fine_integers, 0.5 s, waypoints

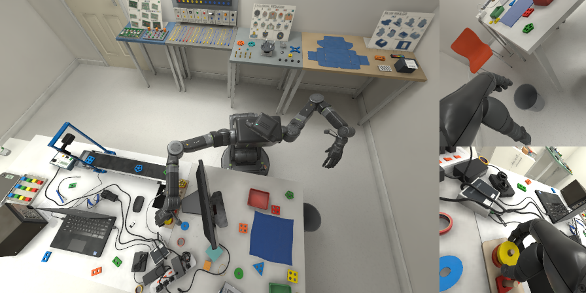R 587 -606 55, 0 -1 -100, 50 -86 1, 45, tips 14 14 125, 24 74 125, 6 75 126, -10 43 56, -22 42 51. L 247 471 73, 1 0 -100, -91 42 0, 96, tips 15 12 123, 21 -106 124, 4 -106 125, -13 -107 122, -28 -104 102. Base. Camera 686 -247 1163, -47 -1 -88, 5 100 -3
58674,-60574,5478,30277,8177,-5,4517,1389,1446,12450,2372,7439,12519,621,7488,12595,-995,4292,5585,-2198,4199,5053,24731,47137,7314,-16849,26451,-19,9600,1505,1202,12308,2109,-10568,12423,399,-10621,12529,-1253,-10689,12155,-2814,-10438,10222,0,0,0

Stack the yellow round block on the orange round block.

58689,-60592,4599,30357,8186,15,3082,1543,3221,12221,2270,6634,12428,617,6705,12420,-1007,4315,5577,-2163,4201,5043,24687,47103,7356,-16882,26449,-10,9600,1505,1201,12308,2109,-10566,12423,399,-10620,12530,-1253,-10689,12154,-2814,-10438,10222,1,-10,1
